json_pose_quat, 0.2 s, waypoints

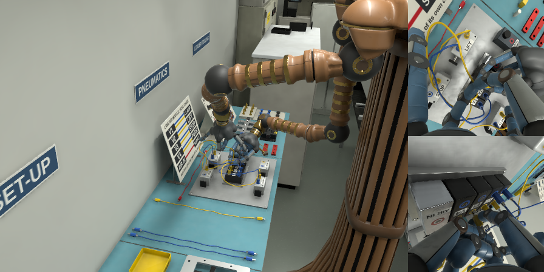R 523 -251 80, 43 67 -60, 31 52 80, 0, tips 0 29 136, 12 7 179, 0 -24 90, -15 6 180. L 576 -238 171, 0 -39 -92, -17 -90 39, 0, tips 0 7 164, 128 0 172, 0 -7 163, -116 0 177. Base. Camera 252 1447 1071, 22 -87 -44, -97 -26 2
{"right": {"position": [0.523, -0.251, 0.080], "rotation": [0.128, 0.242, 0.862, 0.427], "gripper": 0.000, "thumb": [0.000, 0.029, 0.136], "index": [0.012, 0.007, 0.179], "middle": [0.000, -0.024, 0.090], "ring": [-0.015, 0.006, 0.180]}, "left": {"position": [0.576, -0.238, 0.171], "rotation": [0.200, 0.976, -0.086, 0.016], "gripper": 0.000, "thumb": [0.000, 0.007, 0.164], "index": [0.128, 0.000, 0.172], "middle": [0.000, -0.007, 0.163], "ring": [-0.116, 0.000, 0.177]}, "base": [0.000, 0.000, 0.000]}

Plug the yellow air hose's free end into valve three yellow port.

{"right": {"position": [0.522, -0.250, 0.076], "rotation": [0.127, 0.242, 0.864, 0.422], "thumb": [0.000, 0.037, 0.119], "index": [0.025, 0.005, 0.179], "middle": [0.000, -0.022, 0.104], "ring": [-0.027, 0.004, 0.180]}, "left": {"position": [0.577, -0.238, 0.171], "thumb": [0.000, -0.014, 0.143], "index": [0.129, 0.000, 0.171], "middle": [0.000, 0.024, 0.132]}}
